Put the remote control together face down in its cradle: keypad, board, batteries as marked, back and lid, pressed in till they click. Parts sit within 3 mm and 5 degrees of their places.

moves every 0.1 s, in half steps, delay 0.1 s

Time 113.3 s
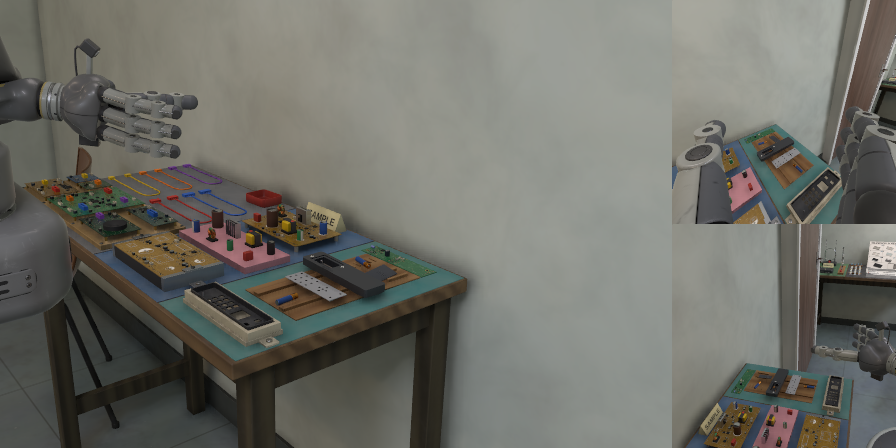C519 R438554535599511506505508400152t500408676i530590678m500590678r470590678e373466473

hold
R500494500
R500480500e500482500
R500464500e500464500
R500454500e500454498
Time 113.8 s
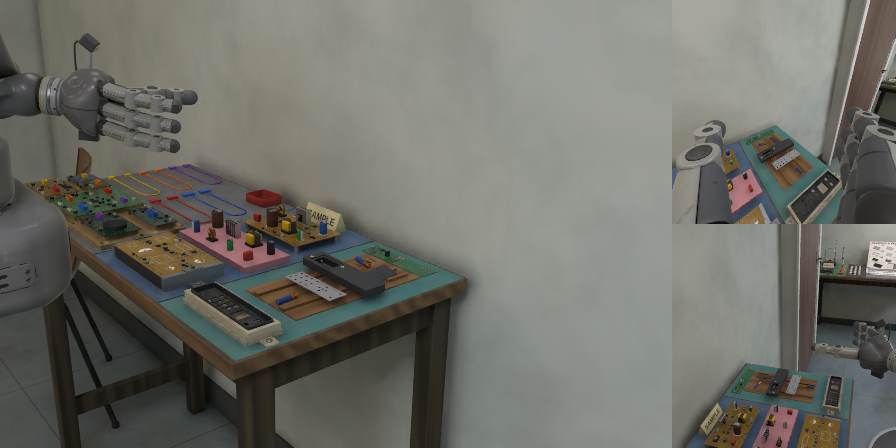C519 R438550535599511506505508400152t500408676i530590678m500590678r470590678e373464473

R500450498e501454496
R500456498e500456498
R500464500e500462502
R500474500e498470508
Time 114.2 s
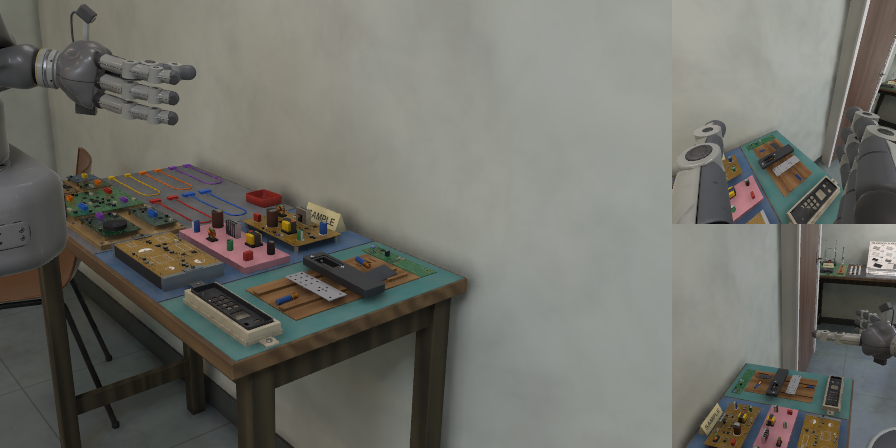C519 R438540534599511506505508400152t500408676i530590678m500590678r470590678e374454472

hold
hold
hold
hold
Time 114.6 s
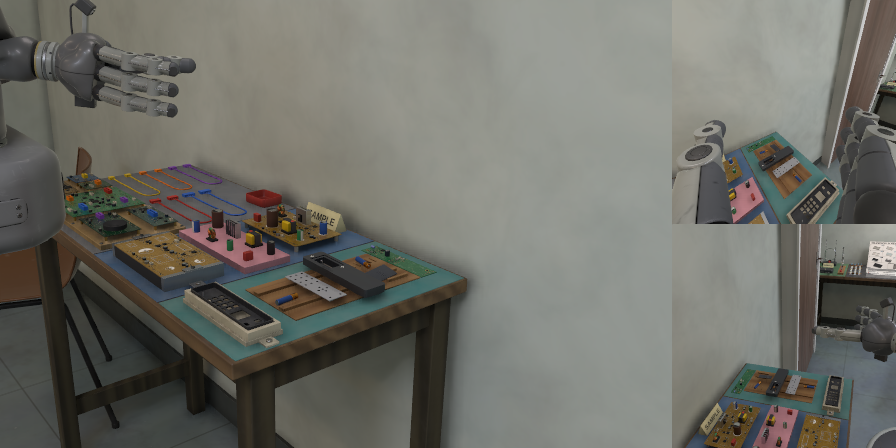C519 R438538535599511506505508400152t500408676i530590678m500590678r470590678e373450473

hold
B502500500
B511500500
B526500500
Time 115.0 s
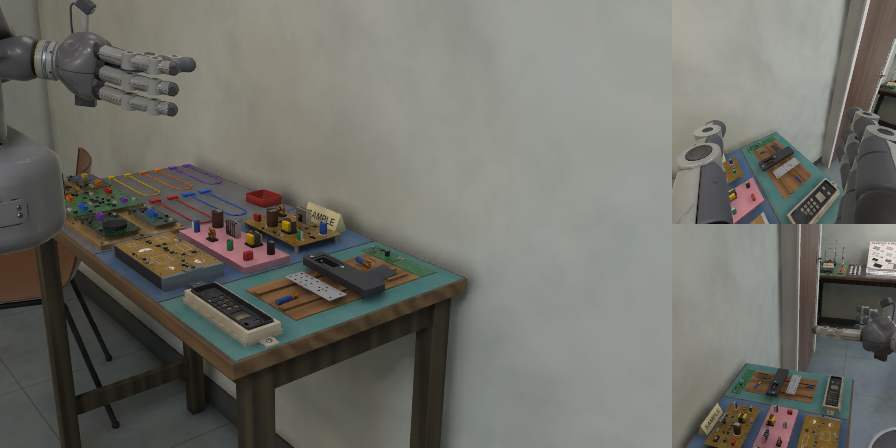C519 R438538535599511506505508400152t500408676i530590678m500590678r470590678e374450473

B538500500
B541500500
B533500500
B518500500
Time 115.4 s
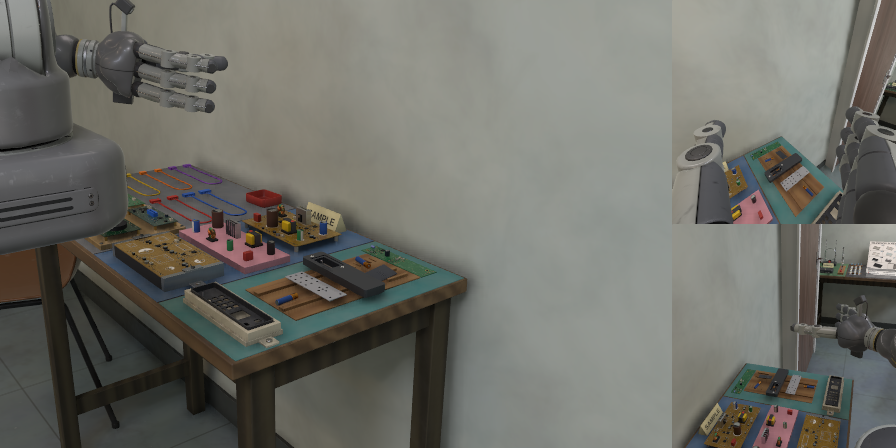C519 R452538545599512506505507400152t500408676i530590678m500590678r470590678e385450482

hold
hold
hold
hold
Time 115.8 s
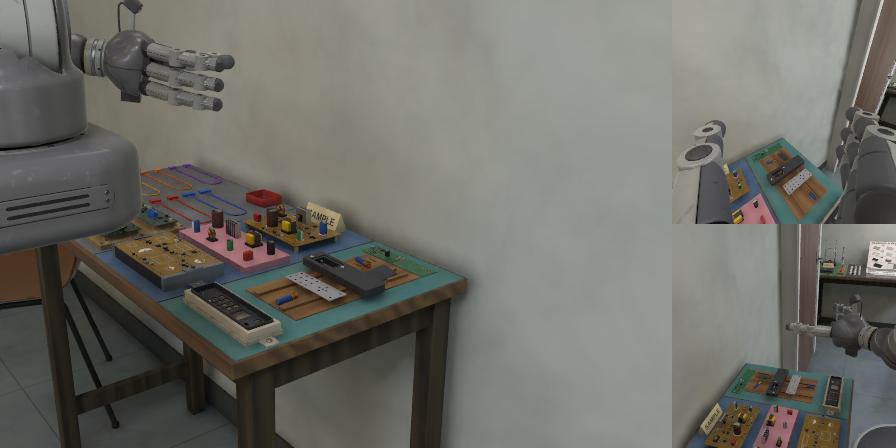C519 R453538546599511506505508400152t500408676i530590678m500590678r470590678e388450485

hold
hold
hold
Ri500504499r500504499
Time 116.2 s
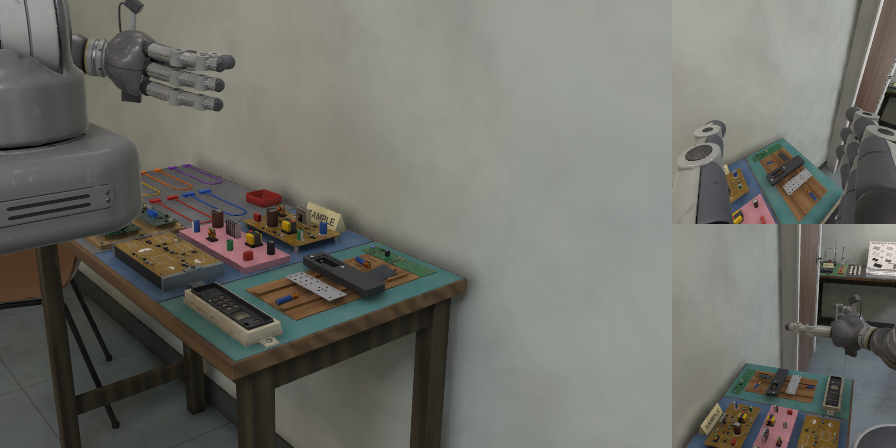C519 R453538547599511506505508400152t500408676i530590678m500590678r470590678e388450485

Ri500514494r500514494
Ri500522488r500522488
Ri500520488r500520488
Ri500516489r500516489
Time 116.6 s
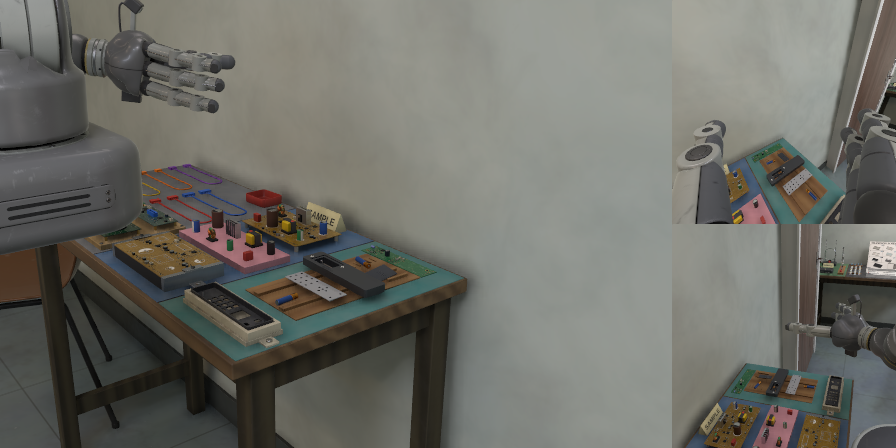C519 R453538547599511506505508400152t500408676i530607670m500590678r470607670e388450485

Ri500514489r500514489
hold
hold
R504508499509500504500t500502500m500499500
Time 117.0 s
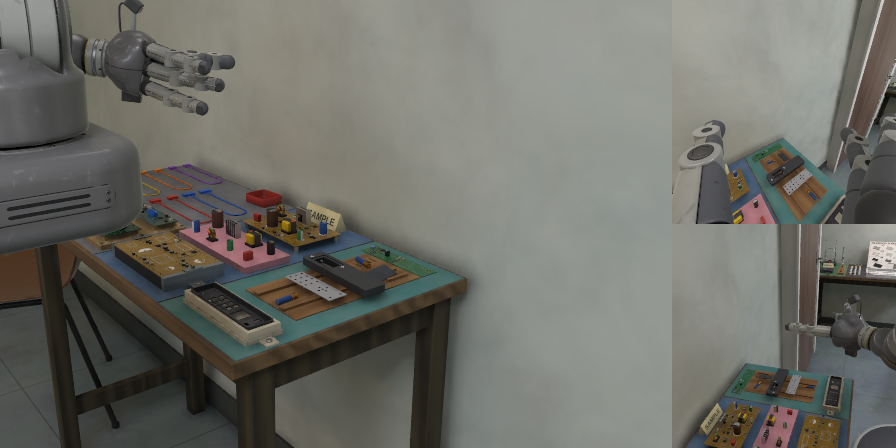C519 R453538547599511506505508400152t500407676i530623658m500590678r470623658e388450485

R511518498521500508500t500510500m500490500
R521532496538500516500t500505502m500493503
R530546494551502522500t500517505i500495504m500472506r500495504
R534554493560504528500t500503499i500501499m500498499r500501499
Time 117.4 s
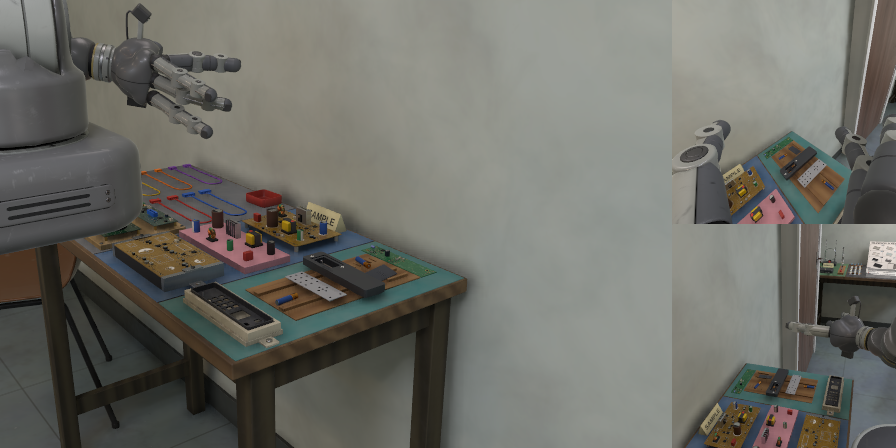C519 R456543546598518509503530405146t500414677i530624658m500583680r470624658e391449486

R535556491563506531500t500500498m500505497
R535556491563510533500t500496497m500510496
R534556493560512535500t500505501i500499501m500490501r500499501
R534556493560512535500t500525504i500493506m500460502r500493506
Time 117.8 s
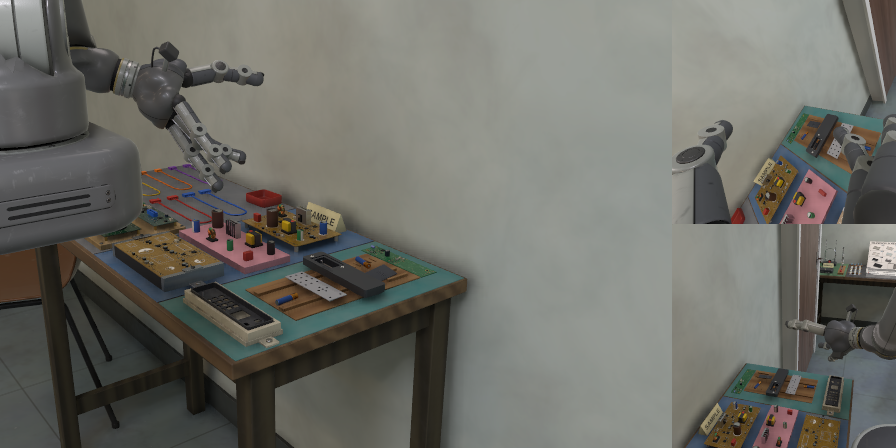C519 R464557545593534516486569429140t500417677i530624657m500580679r470624657e401446487

R534554493558514534500t500507501i500499501m500493501r500499501
R532554492556516536500t500493497i500502498m500516496r500502498
R534554495554518537500m500525496
R534558493551522539500
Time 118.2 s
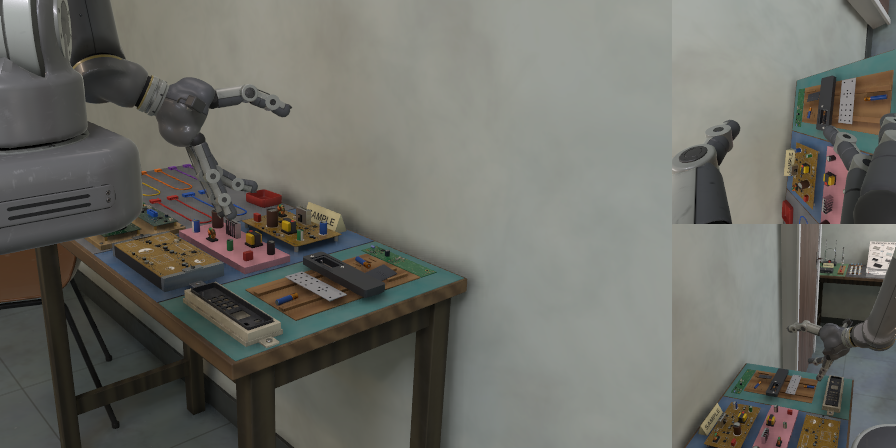C519 R471569544584549524459586468125t500423678i530623658m500572680r470623658e411445488

R534560493549524540500
R536562493547526542500e574506509
R536564493544528544500e584510507
R538568491544532546500
